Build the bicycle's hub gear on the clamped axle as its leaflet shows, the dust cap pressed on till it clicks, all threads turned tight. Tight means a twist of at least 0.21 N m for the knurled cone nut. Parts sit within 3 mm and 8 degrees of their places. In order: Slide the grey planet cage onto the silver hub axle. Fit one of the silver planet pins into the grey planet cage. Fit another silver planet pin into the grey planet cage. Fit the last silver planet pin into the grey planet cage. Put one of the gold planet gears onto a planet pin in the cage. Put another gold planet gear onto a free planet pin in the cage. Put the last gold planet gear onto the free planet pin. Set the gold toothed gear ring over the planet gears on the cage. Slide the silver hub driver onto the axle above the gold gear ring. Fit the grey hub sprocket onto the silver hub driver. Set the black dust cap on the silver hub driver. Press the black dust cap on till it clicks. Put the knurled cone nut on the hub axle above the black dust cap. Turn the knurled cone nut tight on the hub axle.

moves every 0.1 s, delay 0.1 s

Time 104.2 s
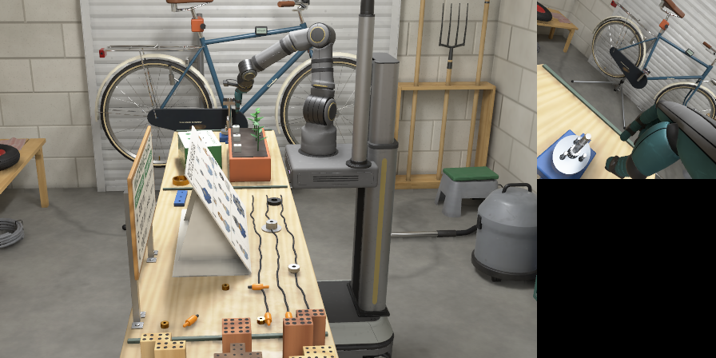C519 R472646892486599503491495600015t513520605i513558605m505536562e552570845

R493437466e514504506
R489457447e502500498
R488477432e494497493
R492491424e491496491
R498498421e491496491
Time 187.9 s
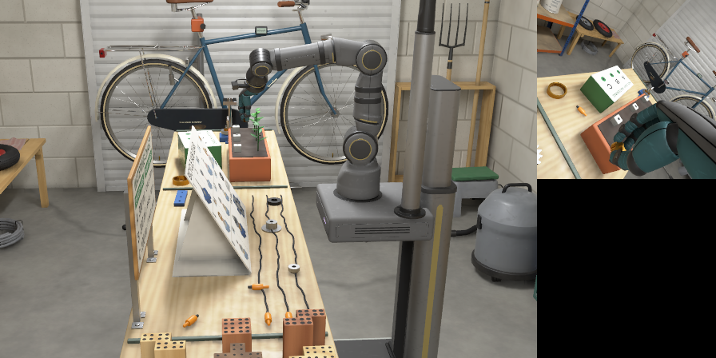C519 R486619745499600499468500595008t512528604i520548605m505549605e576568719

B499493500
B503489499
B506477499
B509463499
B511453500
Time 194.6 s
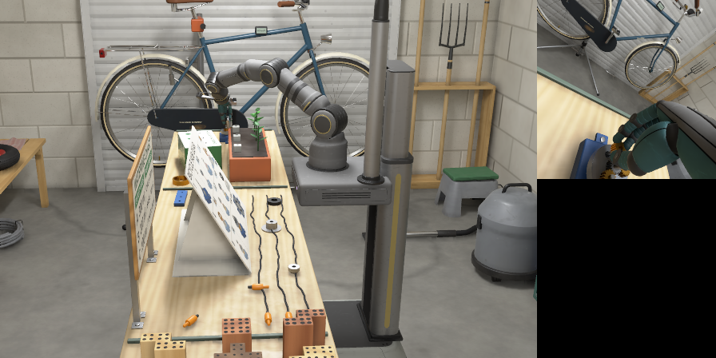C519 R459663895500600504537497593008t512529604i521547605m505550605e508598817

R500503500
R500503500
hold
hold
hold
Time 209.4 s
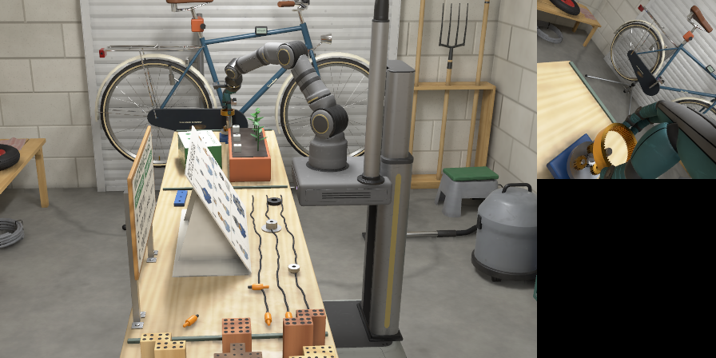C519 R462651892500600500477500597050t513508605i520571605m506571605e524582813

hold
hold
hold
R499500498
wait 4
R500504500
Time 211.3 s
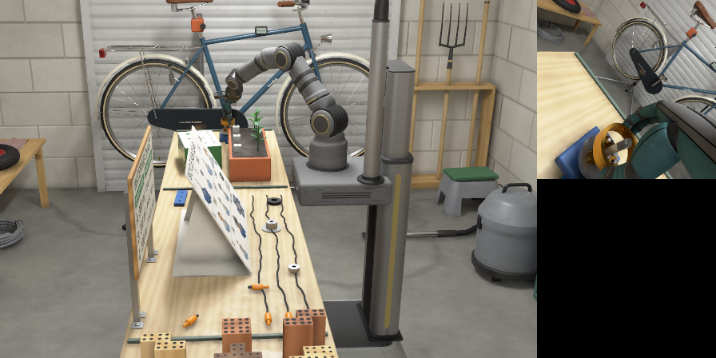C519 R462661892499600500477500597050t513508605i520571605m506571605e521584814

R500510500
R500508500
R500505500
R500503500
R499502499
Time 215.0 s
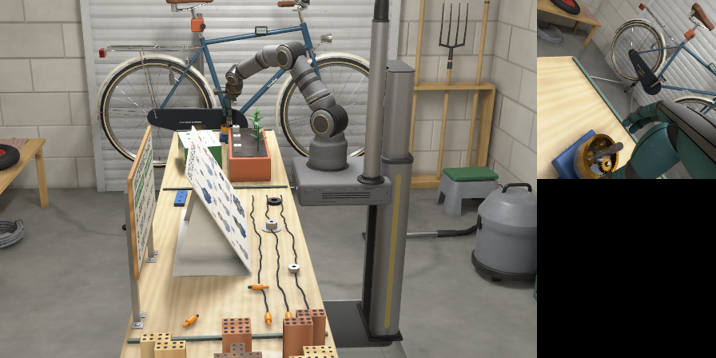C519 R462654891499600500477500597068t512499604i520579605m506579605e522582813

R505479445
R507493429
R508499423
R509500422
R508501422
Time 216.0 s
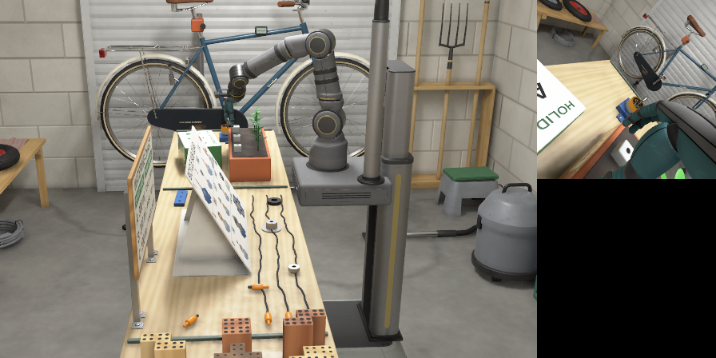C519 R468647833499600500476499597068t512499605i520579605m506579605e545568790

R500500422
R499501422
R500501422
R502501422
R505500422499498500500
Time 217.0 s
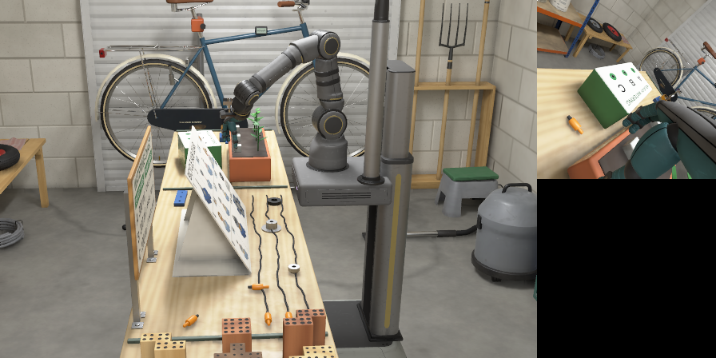C519 R473647766499600501455499589068t512499605i520579605m506579605e547568783

R524500427499467500500
R524500427499467499500
R524500428499466499500
R523500428499466499500
R523500429499466500500
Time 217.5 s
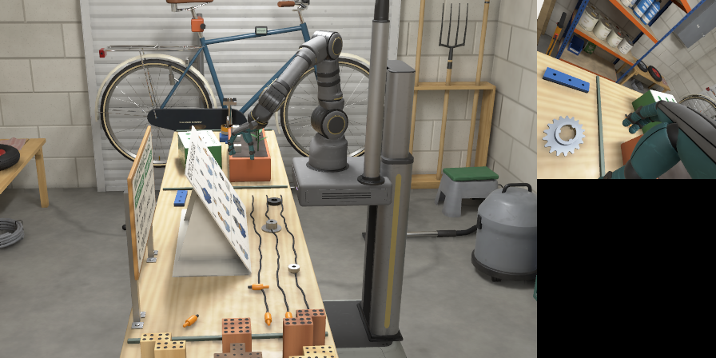C519 R484647734500600500418500557068t512499605i520579605m506579605e549568780

R523500430500465500500
R522500431500465500500
R521499432499464500500
R521500433499464499500
R521501433499464499500e476510481
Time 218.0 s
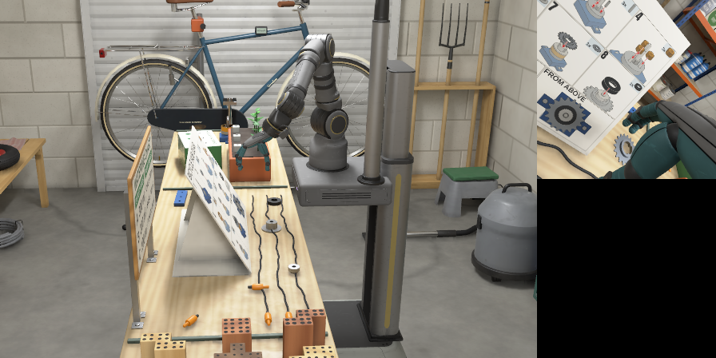C519 R493647704500600500400500508068t512499605i520579605m506579605e543570774

R520503434500465500500
R517510440499465500500
R515520449499467500500
R510533463499477500500
R506543476
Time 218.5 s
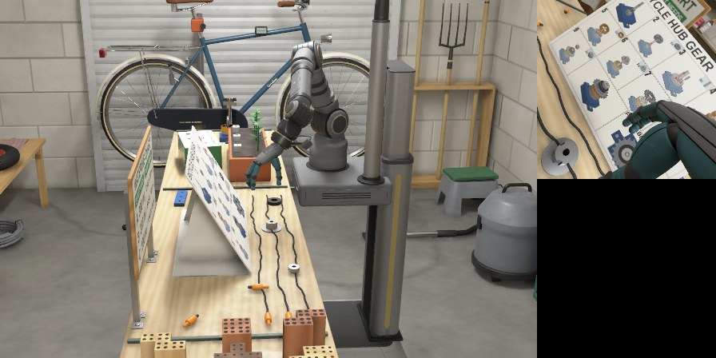C519 R502651677500600501409500458068t512499605i520579605m506579605e533575765

R502544488
R501537496
R500522500
R499510501
hold
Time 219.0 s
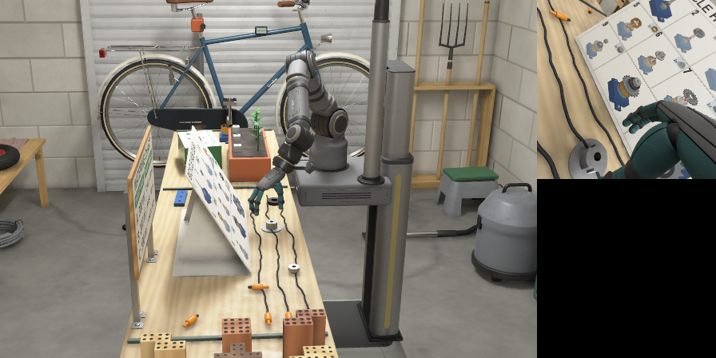C519 R503667673500600500412500452068t512499605i520579605m506579605e528581757

hold
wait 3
R499499503
hold
hold
R499499501
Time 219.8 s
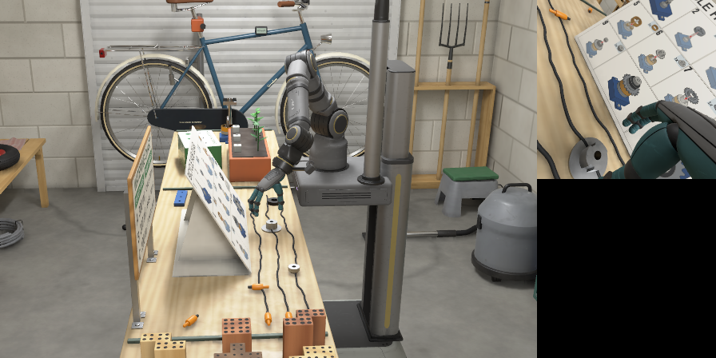C519 R503667673500600500412500452068t512499605i520579605m506579605e528582757

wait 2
R501502501t500503500i500498500m500497500
R502505500t500508500i500492500m500492500
R504507500t500512500i500488500m500489500
R504507500t500505500i500498500m500498500
R504507500t500501500i499500500m500499500
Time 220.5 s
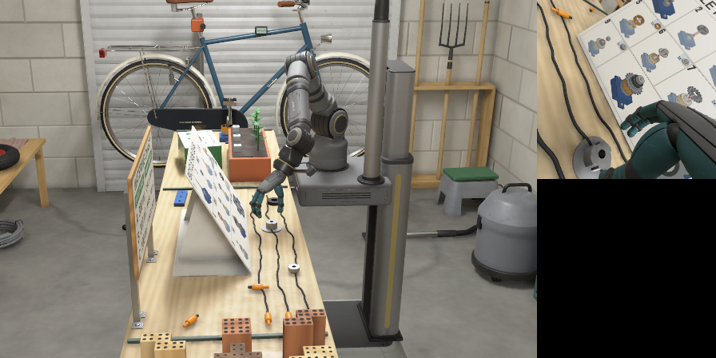C519 R504669673500600500412500452051t512507605i520570605m506570605e528582756

R503508500t500503500i500497500m500497500
R503509500t500506500i500495500
R502511500t500501500i500499500m500498500
R501513500t500501500i500499500m500499500
R500514500t501508499i500495499m500495499
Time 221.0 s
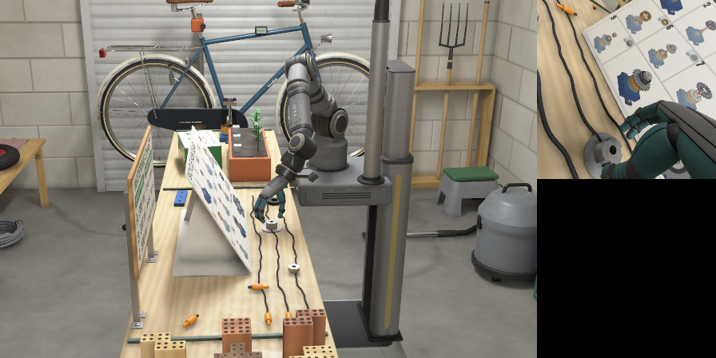C519 R505673672500600500412500452045t513511605i520569606m506568605e528583754

R500511501t500501500i500498500m500499500
Rt500506500i500497500m500497500
Rt500497500i500502500m500502500
Ri500501500
hold
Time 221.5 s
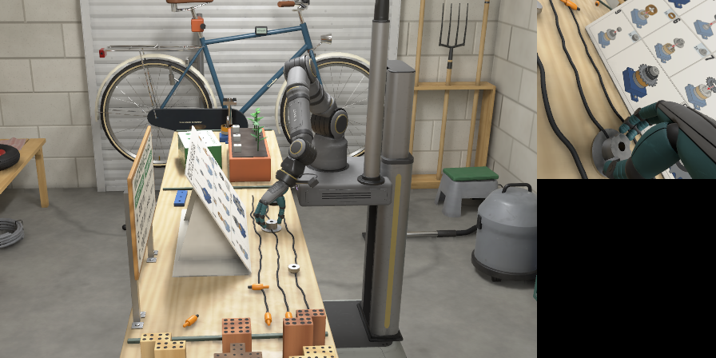C519 R506676672500600500412500452039t513514604i520566605m506566605e527585752

Rt500503500i500497500m500497500
Rt500505500i500495500m500495500
Ri500495500
Rt500504500i500495500m500496500
Rt500504500i500495500m500496500
Ri500495500m500496500
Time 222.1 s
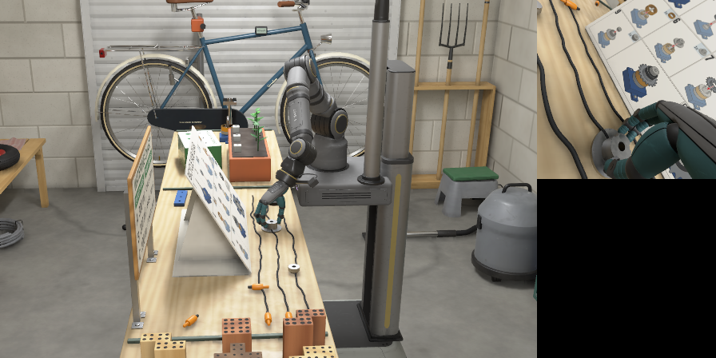C519 R506676672500600500412500452032t513517604i520562605m506562605e527585752

Rt500504500i500495500m500496500
Rt500499500i499500500m500496500
Rm500495500
Rt500505499i500497499m500499500
Rt501514497i500492498m500497498
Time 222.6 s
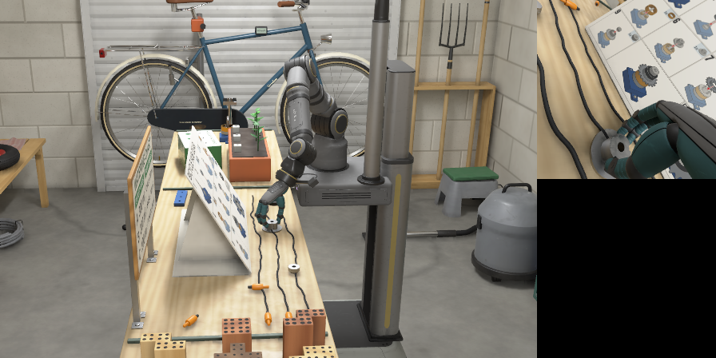C519 R506676672500600500412500452028t513518605i520559606m506557605e527585752

Rt502522494i499489497m499494497
R500498501t502521494m499492497
R500492501t501514496i499492498m500495498
R500484501t501513497
R499474501i499491498
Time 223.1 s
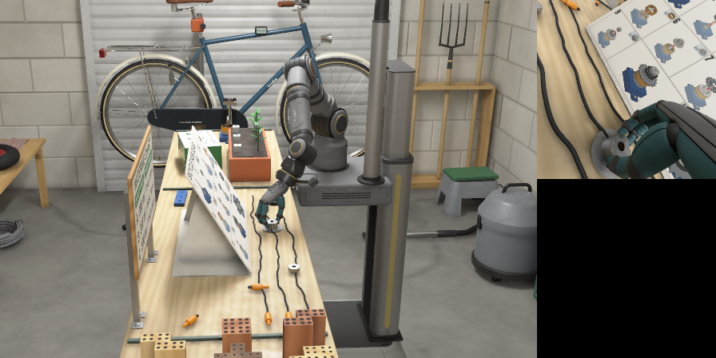C519 R506676672500600500412500452023t513522604i520557605m505556605e527585753

R499464500
R499452501t502515496m500494498
R497441503t502518495i498490497m499493498e508484522
R490436513t503520494i498489497m499492497
R479438525
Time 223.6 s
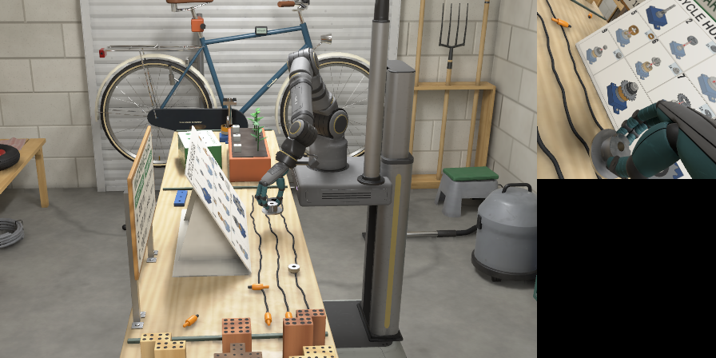C519 R505660673500600500412500453023t512521604i520557605m505556604e530579759

R466453540t503519494
R457470551
R452486558
R450494562
R451498564
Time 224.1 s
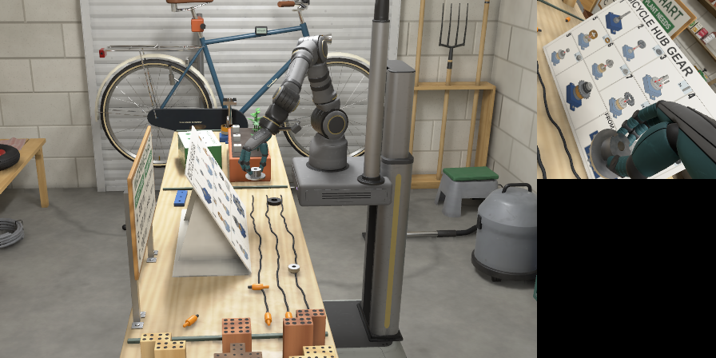C519 R492642689500600500412500452023t513522604i520557605m505556604e539571775

R454499567
R459499569
R463499572
R468499574
R471499575
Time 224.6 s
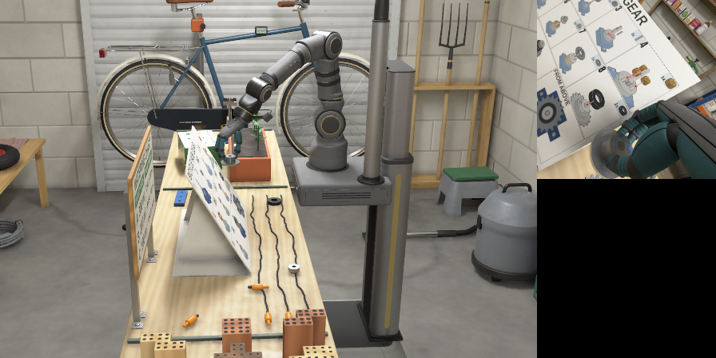C519 R473641718500600500412500453023t513522604i520557605m505556604e550568781

R474498575
R475499576
R475499576
R475499576
R477499577
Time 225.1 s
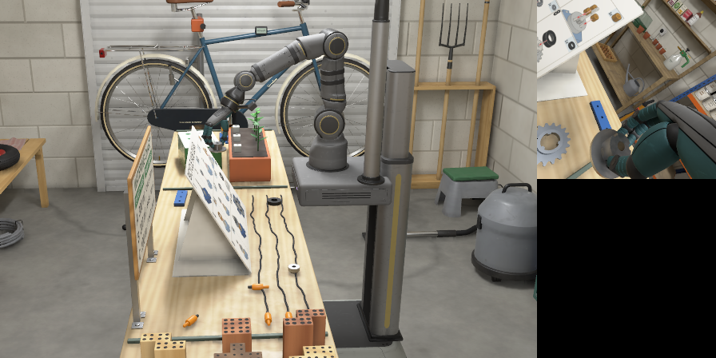C519 R461641750500600500412500453023t513522604i520557605m505556604e554568784

R480499578501500500500
R486500579501503500500
R493500579501507500500
R502500579501512500500i498488497m501493498
R509499579500516500500
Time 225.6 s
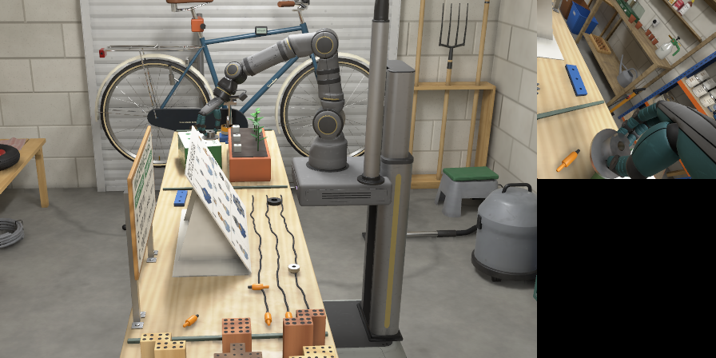C519 R454641784500600500410500456023t513522604i520557605m505556604e549568788

R515499578500518500500
R519499577500519500500
R520499577501520500500
R520499577501520500500
R517499577501520500500
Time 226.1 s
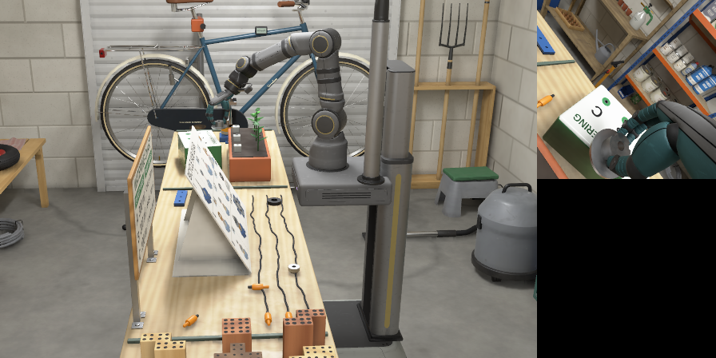C519 R460641817500600500402500480023t513522604i520558606m506556605e549568790

R513500578501520500500
R507500579500521500500
R502500580500522499500
R497499580500522499500
R493499579501523500500
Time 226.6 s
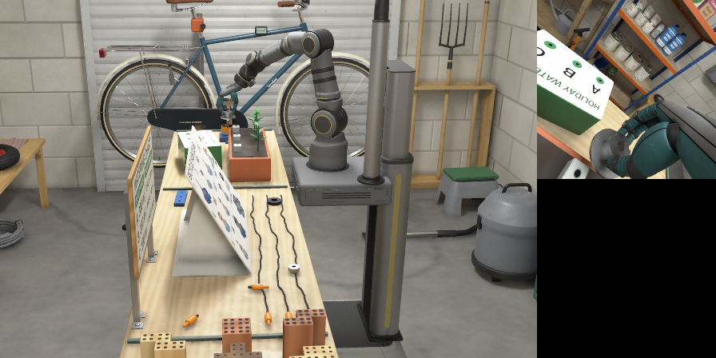C519 R465641851500600500401500511023t513522604i520558606m506556605e542570797

R490500578501523500500e468520534
R489500577501523500500
R489502572501521500500
R490505563501518501500
R492513543501513501500
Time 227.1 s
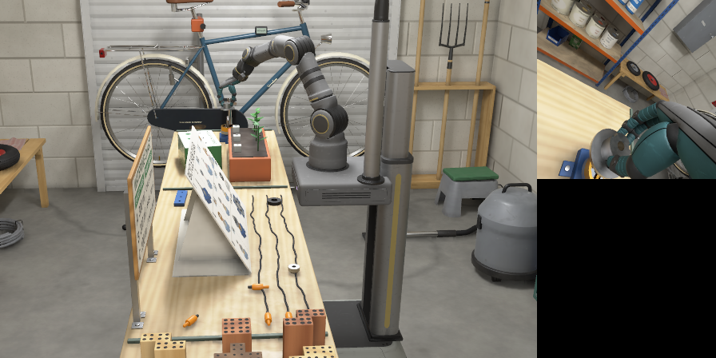C519 R462641885501600500410501543023t513522604i520558606m506556605e528579812

R495519524
R497516509
R498509502
R499502500
hold
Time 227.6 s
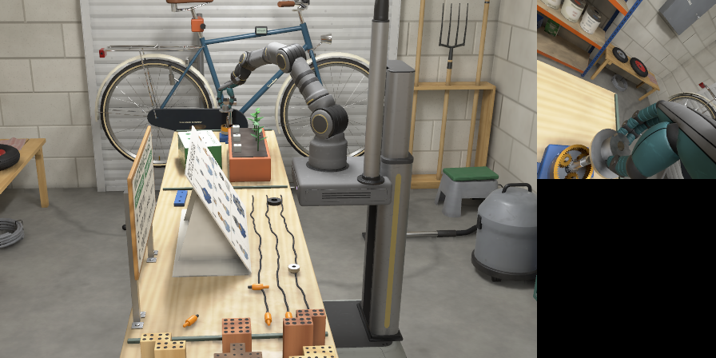C519 R460647897500600500415500553023t513522604i520558606m506556605e523585819

hold
hold
hold
R500499499
R500499498
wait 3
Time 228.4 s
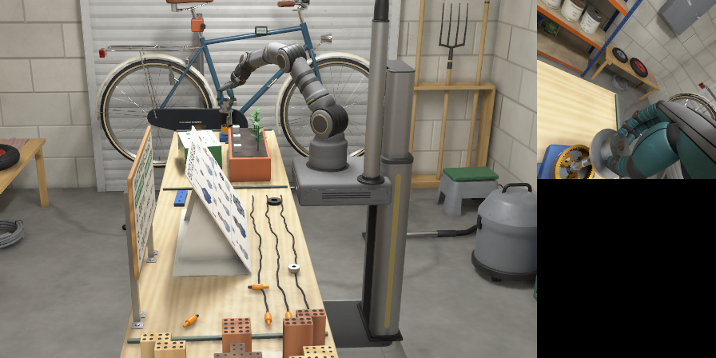C519 R460647896500600501415500553023t513522604i520558606m506556605e523585819

R502502496500500501500
R504505492
R505507490500500502500
R504506491
R503504493t502518495i499487496
R502503496500500501500
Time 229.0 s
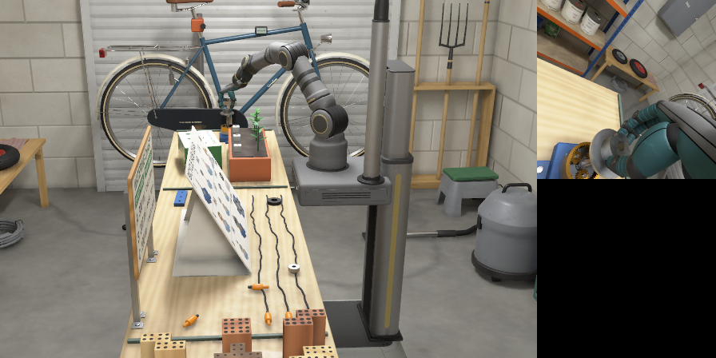C519 R461649894498600501415498553023t513522604i520558606m506556605e525583817

R501503498
R501504499
R500503499
R500503499
R499502499
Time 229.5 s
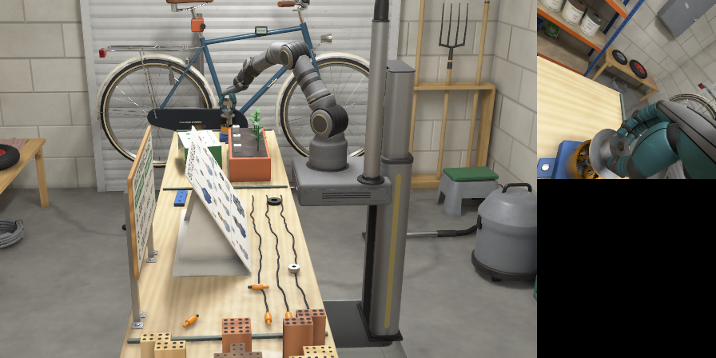C519 R462651893497600501415497553023t513521604i521557605m506556605e526582817

R500502500
hold
R500500500
hold
hold
R499504499
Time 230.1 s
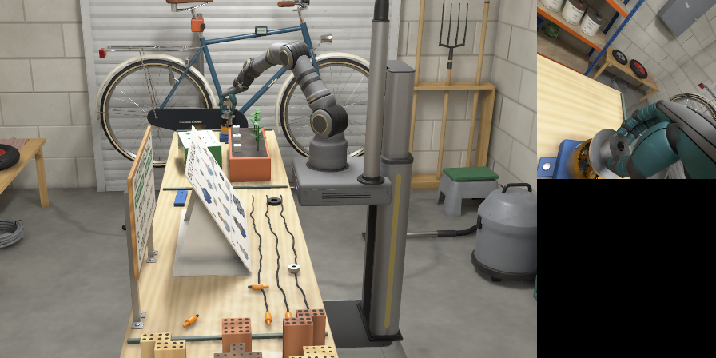C519 R462652893497600501415497553023t513521604i521557605m506556605e525583817

R499510499
R500515500
R500516500
R500516500
R500514500
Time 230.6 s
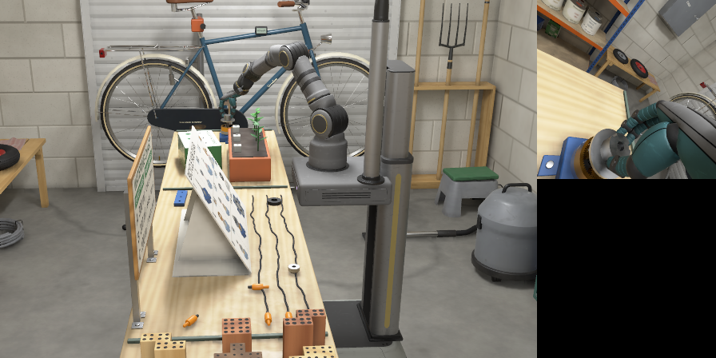C519 R462657893497600501415497553023t512521604i521557605m506556605e525583818

R500511500t504519494i497487496
R500508500
R500505499
hold
hold
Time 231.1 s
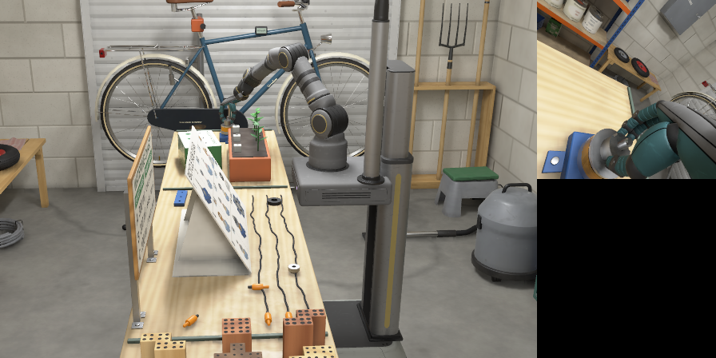C519 R462661893497600501415497553023t514521604i520557605m506556605e525585819

hold
Rt501510498i499493498m500497499
Rt500499500i500499500m500499500
Ri500501500m500501500
Rt500498500i500501500m500501500
Ri500502500m500502500
Rt500498500i500502500m500503500
Rt500492500i500509500m500509500
Rt500488500i500510500m500512500
Rt499491500m500509500
